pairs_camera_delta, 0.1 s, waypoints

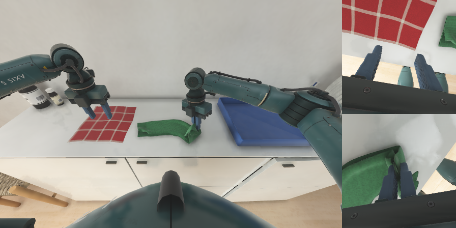R 112 52 499, 14 82 56, 67 34 -67, 7. L -273 5 443, 0 73 69, 100 0 0, 55. Base. Head 0 43. Camera 439, 0 -73 -68

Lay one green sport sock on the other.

R: position x=-40 y=-20 z=+36 rotation rx=-8.3 ry=+1.8 rz=-9.8 grip=+1 | L: position x=+0 y=+0 z=+0 rotation rx=+0.1 ry=-0.2 rz=-0.4 | base forward=+0 left=+0 turn_left=+0.0 | head pan=-0.7 tilt=+0.0
